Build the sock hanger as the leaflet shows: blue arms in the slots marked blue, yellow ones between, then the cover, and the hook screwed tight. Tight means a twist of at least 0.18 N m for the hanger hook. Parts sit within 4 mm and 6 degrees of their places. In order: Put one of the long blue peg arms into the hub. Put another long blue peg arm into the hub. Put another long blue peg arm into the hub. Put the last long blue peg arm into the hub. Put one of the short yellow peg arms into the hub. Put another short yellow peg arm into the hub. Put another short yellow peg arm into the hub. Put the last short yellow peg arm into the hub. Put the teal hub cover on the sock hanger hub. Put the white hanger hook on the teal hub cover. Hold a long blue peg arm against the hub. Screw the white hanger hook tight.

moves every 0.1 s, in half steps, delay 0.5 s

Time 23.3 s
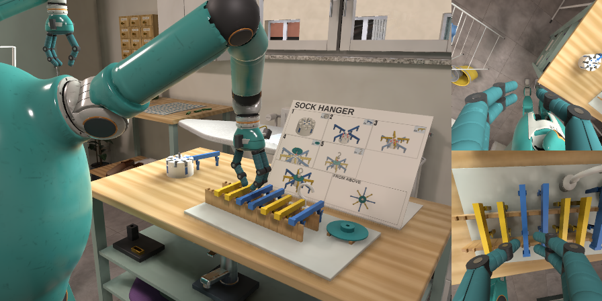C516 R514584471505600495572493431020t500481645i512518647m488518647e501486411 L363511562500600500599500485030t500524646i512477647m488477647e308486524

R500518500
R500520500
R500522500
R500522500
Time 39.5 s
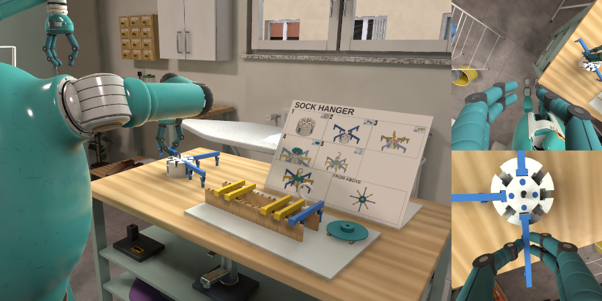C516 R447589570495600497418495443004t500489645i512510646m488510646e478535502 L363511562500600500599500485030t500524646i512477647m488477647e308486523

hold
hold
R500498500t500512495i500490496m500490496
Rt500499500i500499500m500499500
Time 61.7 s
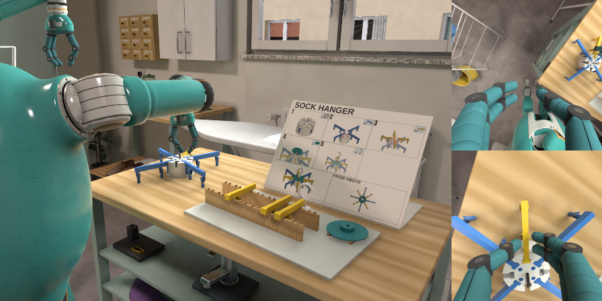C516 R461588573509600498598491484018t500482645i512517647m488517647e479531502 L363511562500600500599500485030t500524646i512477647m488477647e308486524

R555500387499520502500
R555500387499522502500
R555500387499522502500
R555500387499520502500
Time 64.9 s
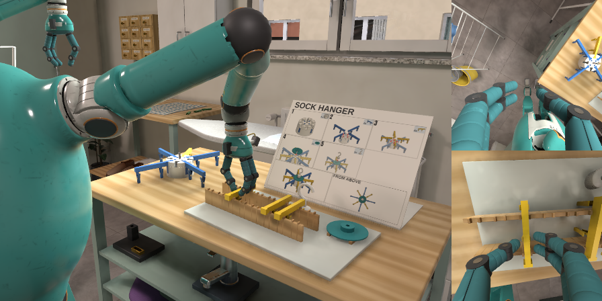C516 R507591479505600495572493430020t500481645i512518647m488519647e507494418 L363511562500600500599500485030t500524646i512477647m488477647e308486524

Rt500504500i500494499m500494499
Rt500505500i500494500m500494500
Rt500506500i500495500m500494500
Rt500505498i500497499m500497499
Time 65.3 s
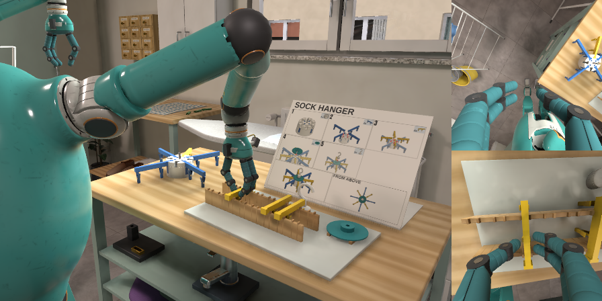C516 R507592479505600495572493431016t500483645i512516647m488517647e507494418 L363511562500600500599500485030t500524646i512477647m488477647e308486524

Rt500514493i500490495m500490495
Rt500522487i500483491m500483490
Rt500524486i500481490m500481490
Ri500481490m500480490
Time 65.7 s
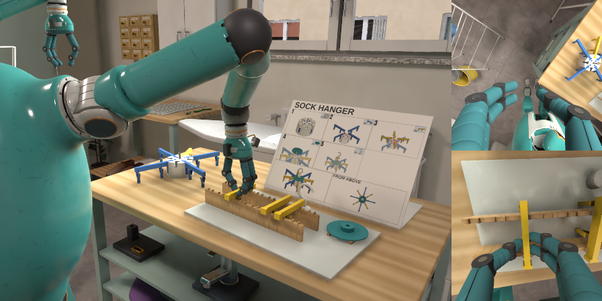C516 R507592479505600495572493430007t500486646i512511647m488511647e507494418 L363511562500600500599500485030t500524646i512477647m488477647e308486524

hold
hold
R500490500
R500476500
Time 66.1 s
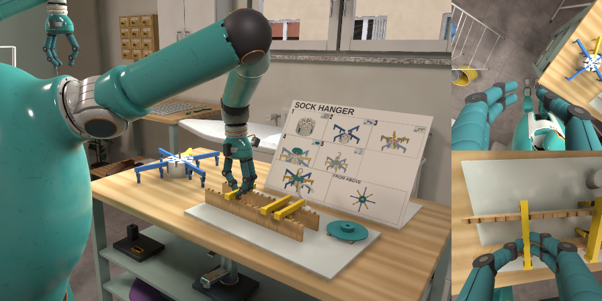C516 R507592479505600495572493431004t500489645i512510646m488510646e507494418 L363511562500600500599500485030t500524646i512477647m488477647e308486524

R500452500
R500432500
R500420503
R498422510498504499500
R486442534500514500500
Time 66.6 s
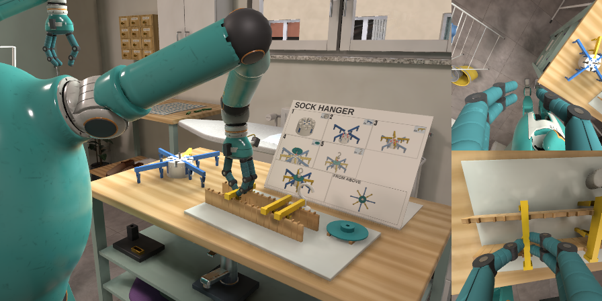C516 R507591479505600495572493430004t500489645i512510646m488510646e507494418 L363511562500600500599500485030t500524646i512477647m488477647e308486524

R475464560502524501500
R465486588499532502500
R457498607499540502500
R451502615502544501500
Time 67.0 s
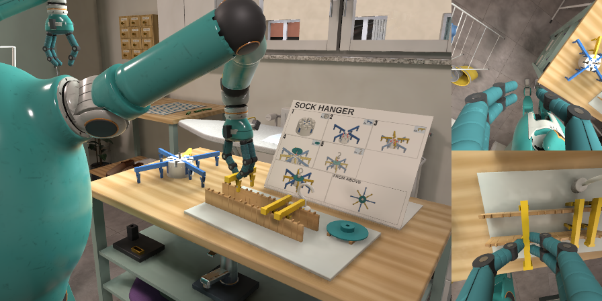C516 R507577479505600496572493430004t500489645i512510646m488510646e504490413 L363511562500600500599500485030t500524646i512477647m488477647e308486524

R451500615502546501500e520582624 Le500502500
R451500615500546500500e502568626
R450500616500544500500
R450504616500544500500
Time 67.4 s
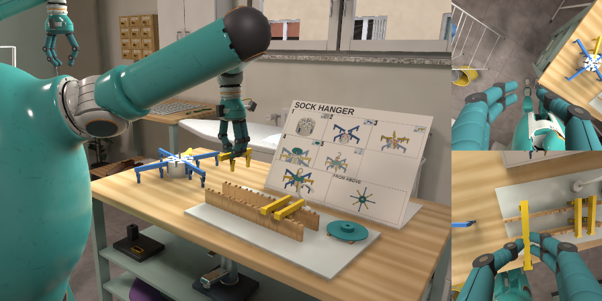C516 R502568491504600495559493420004t500489645i512510646m488510646e509496421 L363511562500600500599500485030t500524646i512477647m488477647e308486524

R451504615500544500500
R454504612501542498500
R457510599501538498500
R469532571500528500500
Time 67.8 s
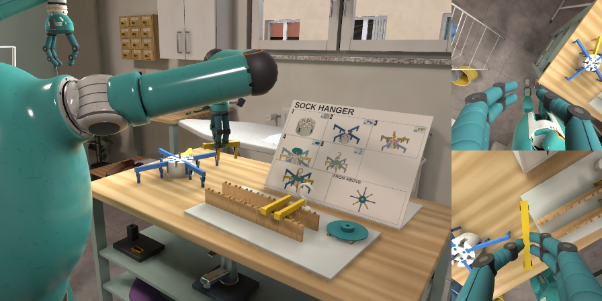C516 R492568516501600494529493405004t500489645i512510646m488510646e514514449 L363511562500600501599500485030t500524646i512477647m488477647e308486524

R483554542502518501500
R495568518503508500500
R499572504
R500556500
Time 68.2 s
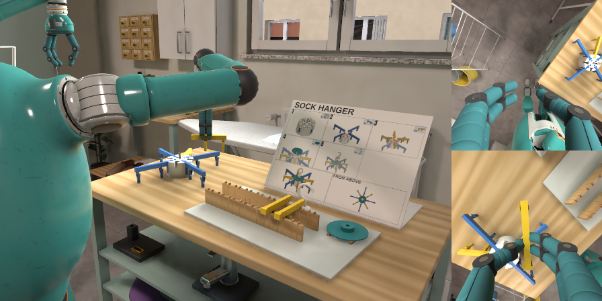C516 R481568541500600493497493400004t500489645i512510646m488510646e505523475 L363511562500600500599500485030t500524646i512477647m488477647e308486524

R500534500
R500514500
hold
hold
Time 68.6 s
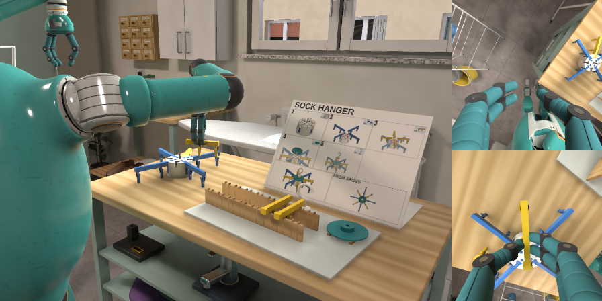C516 R476579552499600493482493402003t500489645i512510646m488510646e498528485 L363511562500600500599500485030t500524646i512477647m488477647e308486524

hold
R500506500497500500500
R498510499496500499500
R498512499
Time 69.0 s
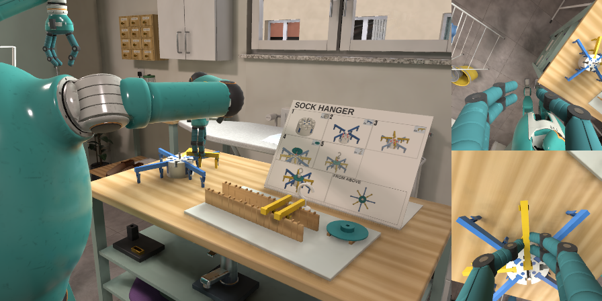C516 R476587552499600493482493402004t500489645i512510646m488510646e498532484 L363511562500600500599500485030t500524646i512477647m488477647e308486524

R500510500498500499500
R500514500
R500516500
R500518500
R500518500
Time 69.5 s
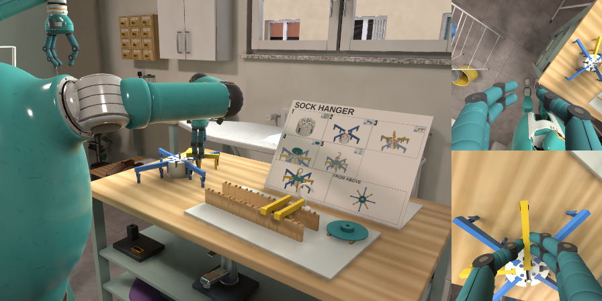C516 R476588552499600492482491402003t500489645i512510646m488510646e498533485 L363511562500600500599500485030t500524646i512477647m488477647e308486524

R500514500
R500508500
R500504500
Rt500522488i500480490
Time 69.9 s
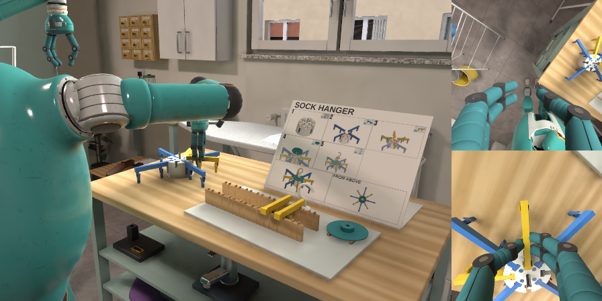C516 R476591552499600491482491402004t500489645i512510646m488510646e497534485 L363511562500600500599500485030t500524646i512477647m488477647e308486524

hold
hold
Rt500512495i500490496m500489496
R500500500t500500499i500499500m500499500
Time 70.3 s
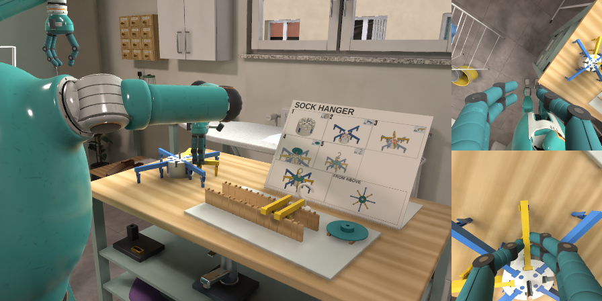C516 R476594552500600491482491402003t500489645i512510646m488510646e497535485 L363511562500600500599500485030t500524646i512477647m488477647e308486524

Rt500499500i500501500m500501500
R500498500t500498500i500503500m500503500
R500490500t500497500i500504500m500504500
R501476498t500494500i500507500m500507500
R502452497
R505432489500498500500
R519432467500490500500
R535444439500480500500
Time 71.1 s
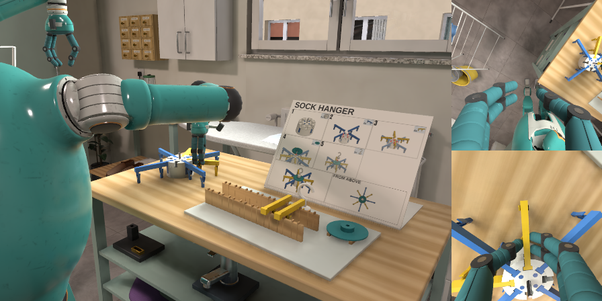C516 R476594552500600491482491402009t500486645i512512647m488512647e497535485 L363511562500600500599500485030t500524646i512477647m488477647e308486524

R551466414500474500500
R558486397502470501500
R560496390502468501500
R561498389500466500500
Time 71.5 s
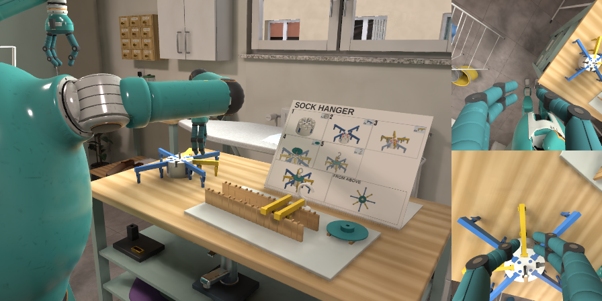C516 R477582550500600491484491402020t500481645i512518647m488518647e499531484 L363511562500600500599500485030t500524646i512477647m488477647e308486524

R563500390499466502500
R563500390499466502500
R561500389500466500500
R561498389500466500500
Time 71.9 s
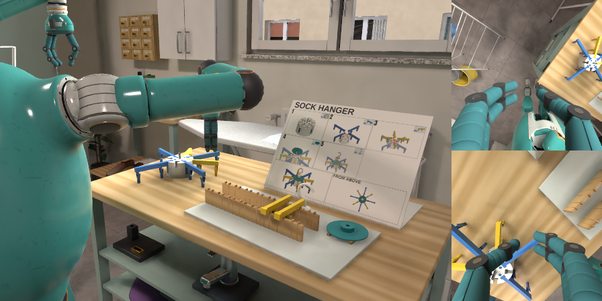C516 R488576530501600493504493400021t500480645i512519647m488519647e509524467 L363511562501600500599500485030t500524646i512477647m488477647e308486524

R563498390498466499500
R563498390498466499500e453420413
R563500390499466502500
R561500392499466502500
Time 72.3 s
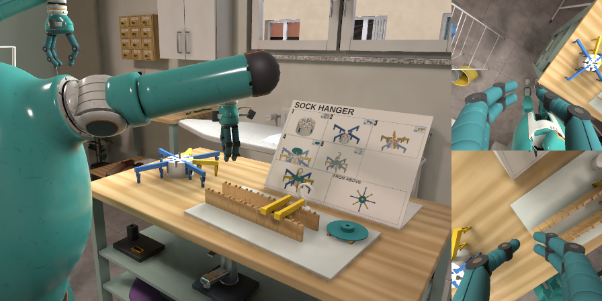C516 R502576506502600493529493405021t500480645i512519647m488519647e515512440 L363511562501600500599500485030t500524646i512477647m488477647e308486524

R558500397498468499500
R552504409498472499500
R538518436500480500500
R521534463500488500500
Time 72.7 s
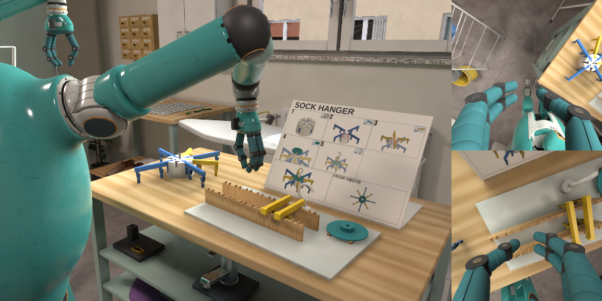C516 R515576482504600494552493415021t500480645i512519647m488519647e507493418 L363511562501600500599499485030t500524646i512477647m488477647e308486524

R510536482
R503528495
R500514500
hold
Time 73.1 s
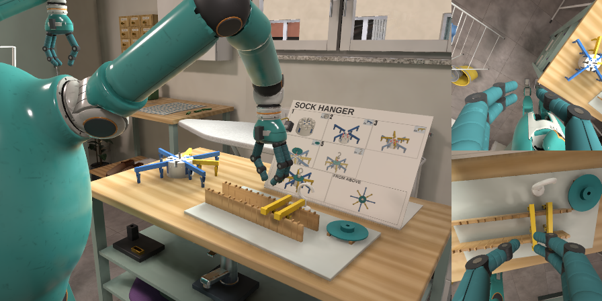C516 R527577461505600495569493428021t500480645i512519647m488519647e497483406 L363511562501600500599500485030t500524646i512477647m488477647e308486524

hold
hold
R499506502
R499512502
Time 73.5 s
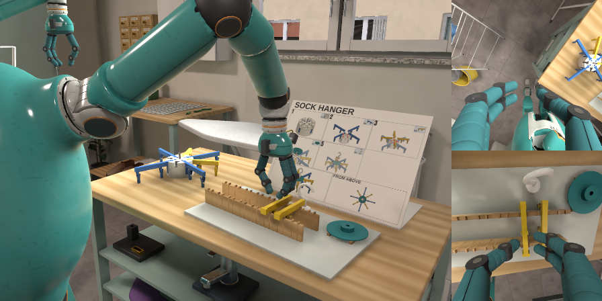C516 R529584458505600495572493431021t500480645i512519647m488519647e497483406 L363511562500600500599500485030t500524646i512477647m488477647e308486524

R499518502
R500522503
R500524500
R500522500
R500516500
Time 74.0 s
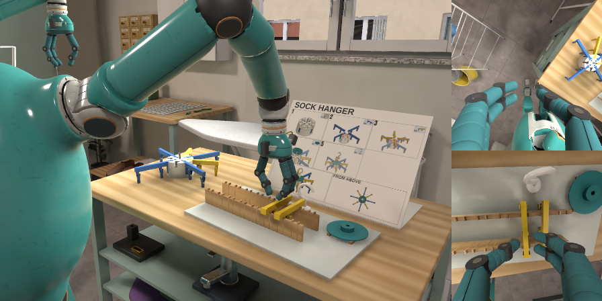C516 R529585458505600495572493431021t500480645i512519647m488519647e498484406 L363511562500600500599500485030t500524646i512477647m488477647e308486524

R500510500
R500506500
hold
hold
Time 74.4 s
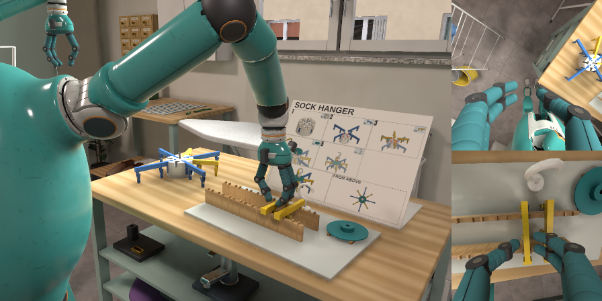C516 R529590458505600495572493431021t500480645i512519647m488519647e499485408 L363511562500600500599500485030t500524646i512477647m488477647e308486524

Rt500503500i500496500m500495500
Rt500504500i500495500
Rt500504500i500495500m500494500
Rt500504501i500495500m500494500
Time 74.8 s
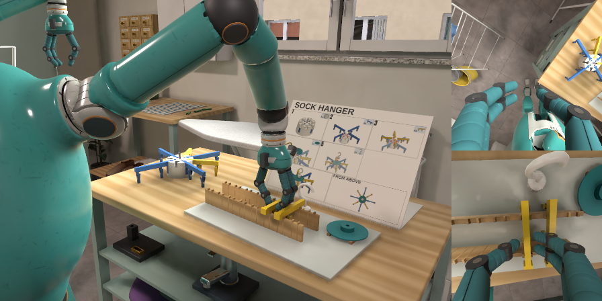C516 R529592458505600495572493431021t500480645i512519647m488519647e500486409 L363511562500600500599500485030t500524646i512477647m488477647e308486524

Rt500504501i500495500m500494500
Rt500505500i500495500m500494500
Rt500501500i500495500m500499500
Rt500506497i500496498m500495497
Rt500515493i500489495m500487494
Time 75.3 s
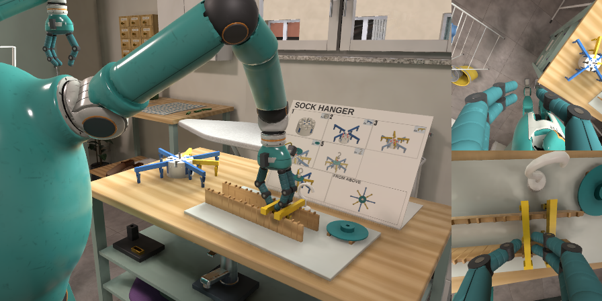C516 R529592458505600495572493431013t500484645i512515647m488514647e500486409 L363511562500600500599500485030t500524646i512477647m488477647e308486524

Rt500524487i500483491m500481490
Rt500525486i500482490m500480490
Ri500482491
Rt500524487
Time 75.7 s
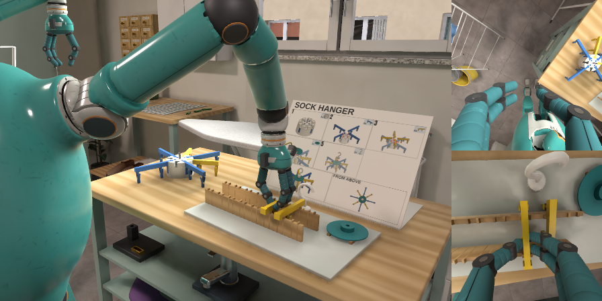C516 R529592458505600495572493431007t500487646i512511647m488511648e500486409 L363511562500600500599500485030t500524646i512477647m488477647e308486524

hold
hold
R500488500
R500474500e491496484
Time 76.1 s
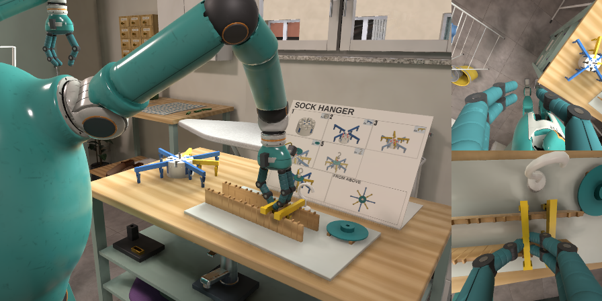C516 R529592458505600495572493431004t500488645i512510646m488510646e500486409 L363511562500600500599500485030t500524646i512477647m488477647e308486524

R500446500
R500424500
R498416503500504500500
R490422510500510500500
R471446531500530500500
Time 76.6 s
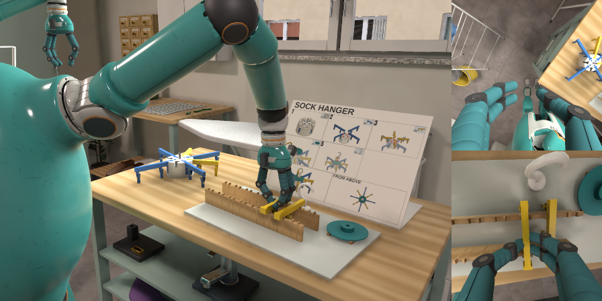C516 R529591458505600495572493431004t500489645i512510646m488510646e500486409 L363511562500600500599500485030t500524646i512477647m488477647e308486524

R449472555502550501500
R431490574504566501500
R421498584506578502500e528516540
R419502585506582502500e538528546
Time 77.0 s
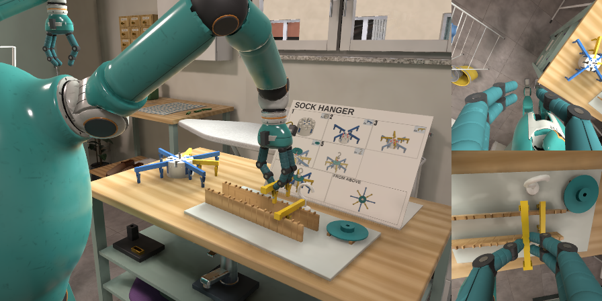C516 R529576458505600496571493430004t500489645i512510646m488510646e495482403 L363511562500600500599500485030t500524646i512477647m488477647e308486524

R419502585505580503500
R421500584503580502500
R421502584502580504500
R421502584502582504500
